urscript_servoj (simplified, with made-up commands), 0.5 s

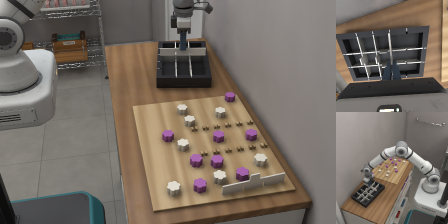R joints -18 43 91 0 46 29, 625 185 105, 0 0 -100, -19 -98 0, 3. Torso joints 544. Base. Camera 325 -1080 723, 15 80 -57, 98 -19 -1
servoj([-0.3141, 0.7586, 1.5804, 0.0064, 0.8056, 0.5040])
rq_move(247)
set_torso([0.544])
set_base([0.000, 0.000, 0.0000])

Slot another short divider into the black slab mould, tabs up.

servoj([-0.3123, 0.7875, 1.5812, 0.0064, 0.7758, 0.5020])
rq_move(254)
